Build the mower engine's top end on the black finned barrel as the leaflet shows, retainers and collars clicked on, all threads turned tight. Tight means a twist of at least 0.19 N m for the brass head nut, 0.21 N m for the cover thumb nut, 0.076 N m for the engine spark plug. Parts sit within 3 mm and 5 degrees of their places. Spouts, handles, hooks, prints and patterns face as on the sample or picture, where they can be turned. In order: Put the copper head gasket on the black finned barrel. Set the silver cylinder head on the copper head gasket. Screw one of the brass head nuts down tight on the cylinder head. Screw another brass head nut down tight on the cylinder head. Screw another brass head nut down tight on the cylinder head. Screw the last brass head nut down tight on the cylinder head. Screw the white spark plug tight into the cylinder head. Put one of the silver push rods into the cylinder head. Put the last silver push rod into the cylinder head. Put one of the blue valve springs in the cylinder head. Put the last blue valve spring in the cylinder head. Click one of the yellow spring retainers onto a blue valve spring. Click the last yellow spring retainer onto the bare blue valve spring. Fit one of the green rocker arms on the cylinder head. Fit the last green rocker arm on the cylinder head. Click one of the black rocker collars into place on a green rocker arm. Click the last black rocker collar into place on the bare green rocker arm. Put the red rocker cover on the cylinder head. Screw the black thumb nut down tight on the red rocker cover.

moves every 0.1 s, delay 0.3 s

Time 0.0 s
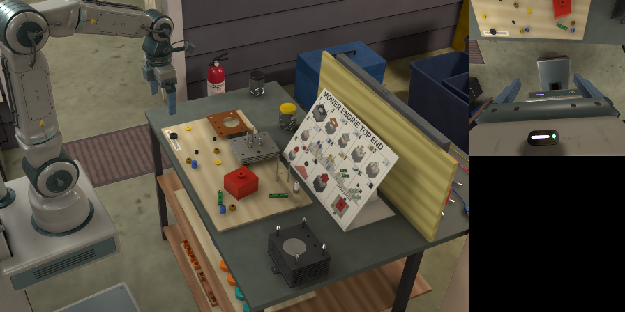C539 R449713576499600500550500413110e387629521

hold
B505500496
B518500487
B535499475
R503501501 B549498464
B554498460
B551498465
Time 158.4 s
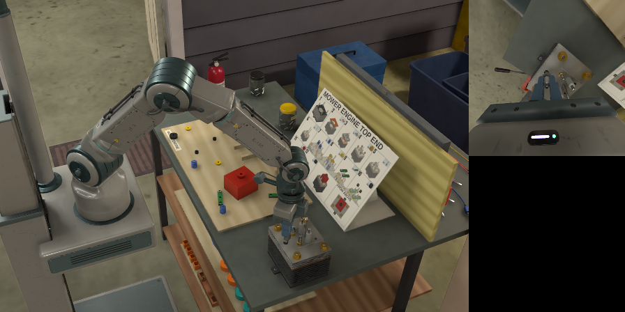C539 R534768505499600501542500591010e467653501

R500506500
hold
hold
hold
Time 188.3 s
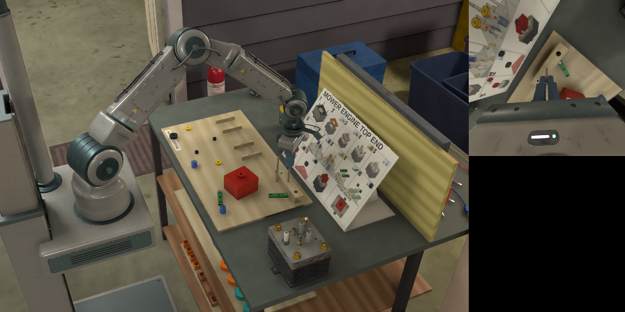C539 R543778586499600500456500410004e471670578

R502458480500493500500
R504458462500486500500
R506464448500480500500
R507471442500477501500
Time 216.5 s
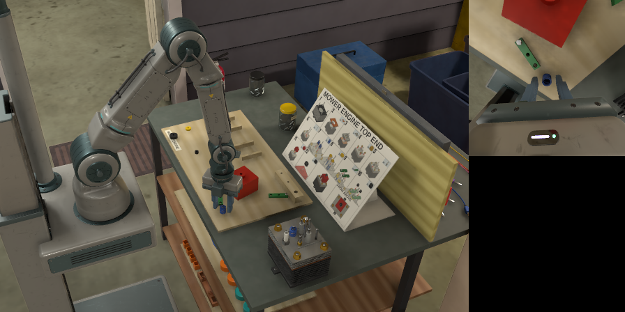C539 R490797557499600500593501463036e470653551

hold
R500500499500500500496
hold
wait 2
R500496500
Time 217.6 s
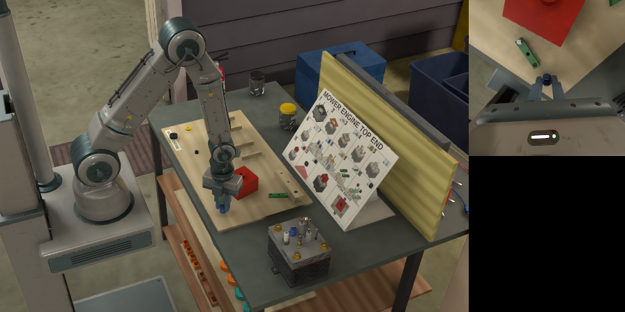C539 R490795557499600500593501463019e468652551

R532462468500517500500
R535467464500518500500
R537472462500519500500
R538474461500519500500
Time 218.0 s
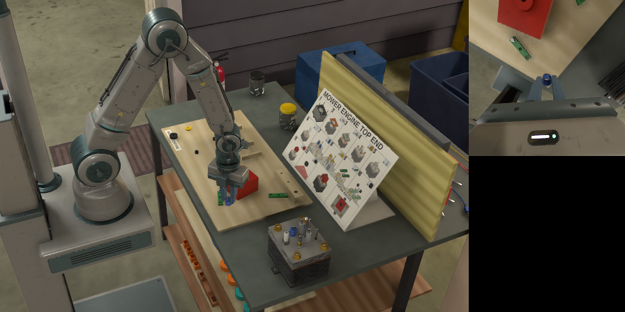C539 R496782551500600500588501453019e459644545

R538477460500520500500
R539480460500520500500
R540483459500519500500
R541485459499518500500
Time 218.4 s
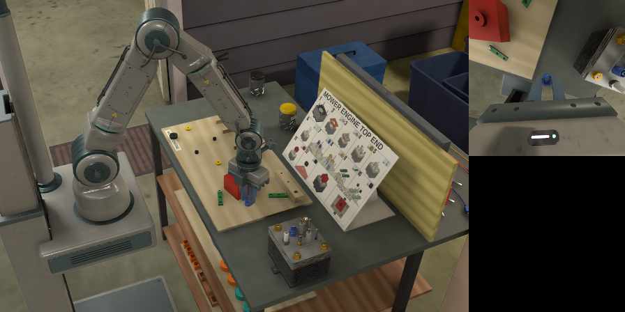C539 R511769537499600501573501432019e457642539

R541489458499517500500
R540493459500515500500
R535500463500509499500
R528506470500504499500
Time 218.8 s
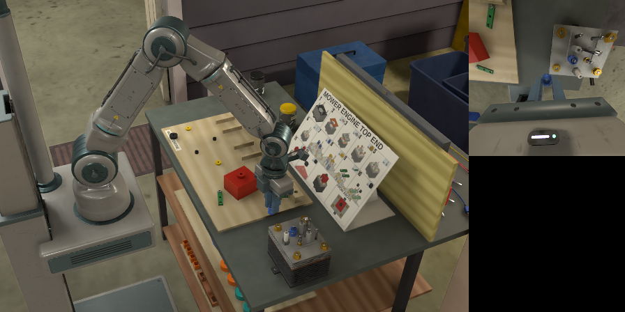C539 R527762520499600501552501415019e463645534

R517509483
R508509493
R502505499
hold
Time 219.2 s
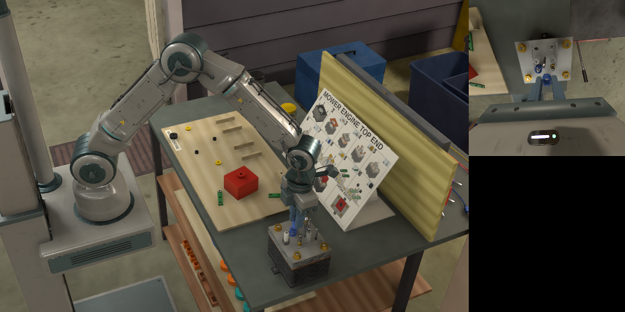C539 R541761506499600501540501408019e473653529

hold
R500503500
R500506500e503503504
R500508500
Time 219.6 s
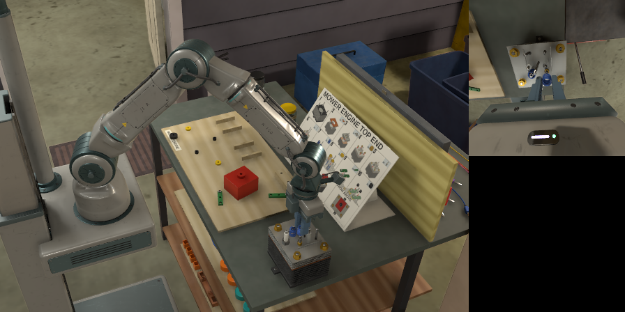C539 R544764504500600501540501408019e476655528

R500508501
R499512500
R500516500
R500517500
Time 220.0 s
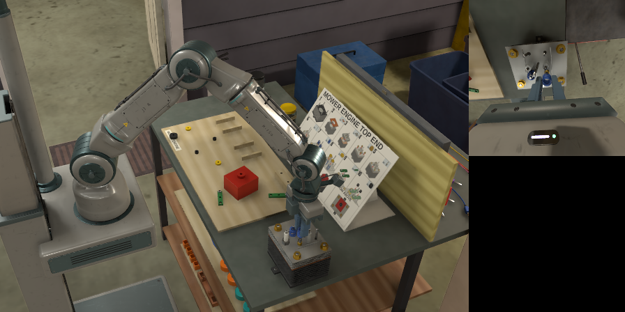C539 R544766504500600501540501408019e477656529

R500515500
R499509500
R500504500
hold
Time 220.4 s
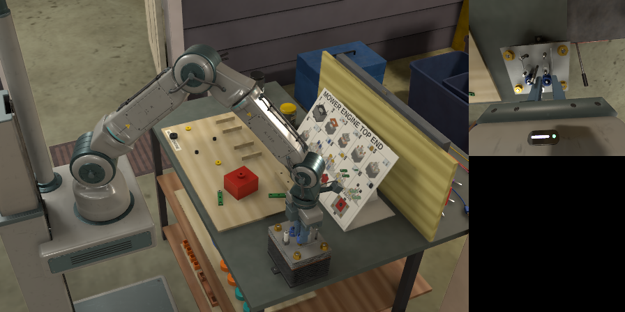C539 R544772504500600501540501408019e479659528

hold
hold
R500500500500500500510
R500500500500500500508
hold
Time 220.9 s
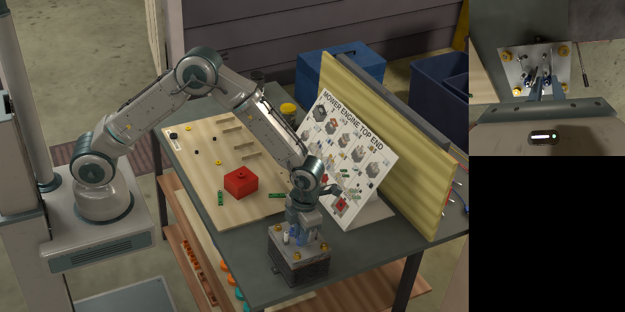C539 R544774504500600501540501408019e480660528

hold
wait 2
R500496500
R499491501
R495481509
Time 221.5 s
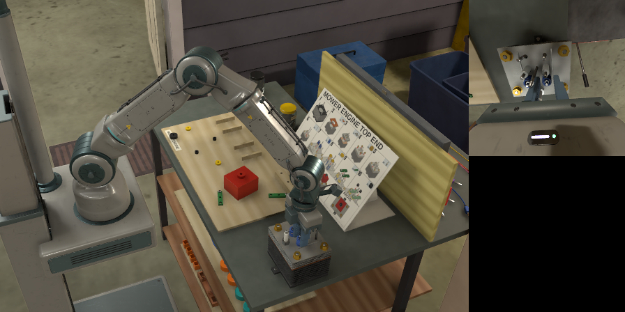C539 R544774504500600501540501408027e480660528

R490475520
R482478536
R475487549500500500511
R471495557
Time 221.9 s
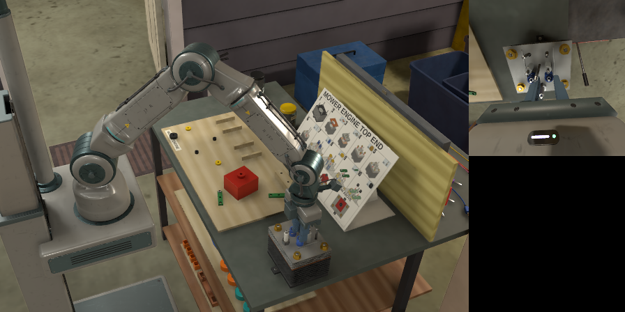C539 R542767507500600501539501408027e476655530

R470499558
R470503558
R471506558
R471507558
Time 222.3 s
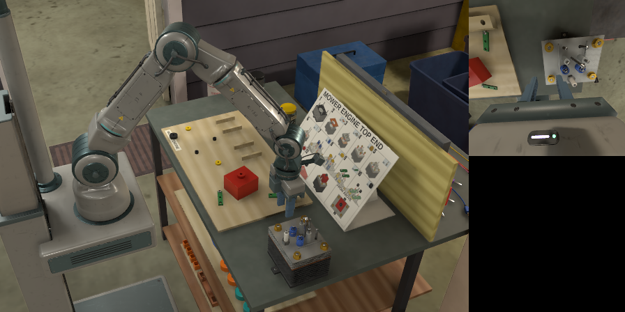C539 R532764525500600501540501408038e468649537

R471508557
R471509557
R471511557e486500529
R471512557e487502530
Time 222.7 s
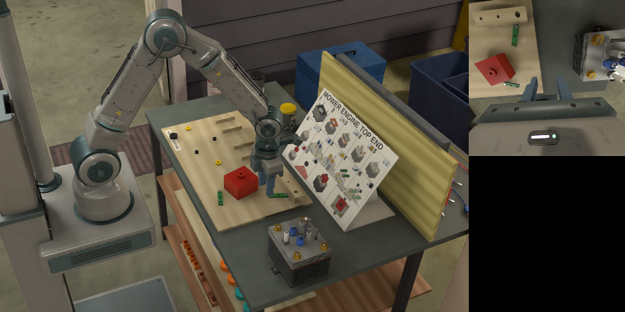C539 R520766548500600500539500408038e460645547

R471513557
R471514556
R471515556
R472517556
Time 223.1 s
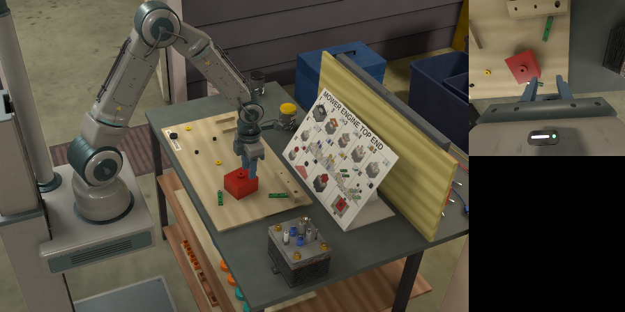C539 R509771571500600500539500408038e454645558

R472518556
R473521555
R474523553
R477525544
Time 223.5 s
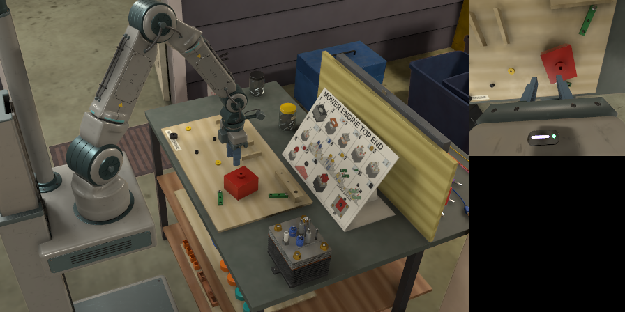C539 R497777593500600500539500408038e450648569

R482525534
R490519520
R496513509
hold
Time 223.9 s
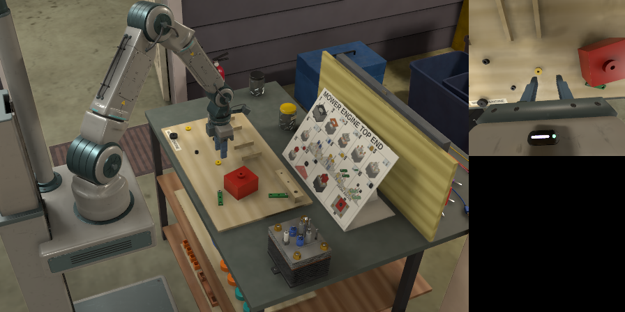C539 R487786613499600500539500408038e446655583

hold
hold
R500500500
hold
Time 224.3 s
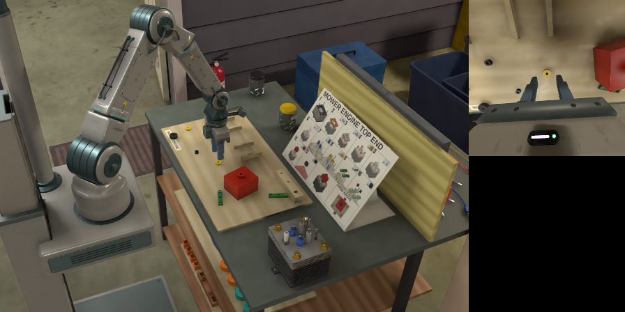C539 R485791616499600500539500408038e447659588

R500504500
R500511500
R500517500
R500519500
R501515500
R500512499
